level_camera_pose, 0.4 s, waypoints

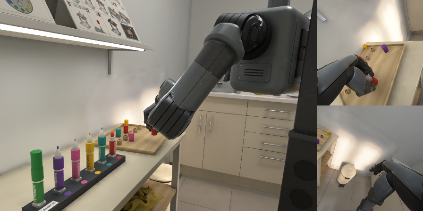R 446 77 1306, 0 100 0, -70 0 71, 96, tips 17 -13 122, 29 106 123, 6 107 125, -18 107 121. L -7 291 985, -1 100 0, 66 1 -76, 16, tips 17 -29 123, 25 -62 124, 6 -62 124, -13 -40 62. Base. Camera 358, 1 18 98, 100 -4 0
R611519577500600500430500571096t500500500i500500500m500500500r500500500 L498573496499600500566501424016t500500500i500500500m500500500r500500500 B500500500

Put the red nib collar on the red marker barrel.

R611519576 L487561480500600500585500447001t501486496i499508497m500507497r500499495
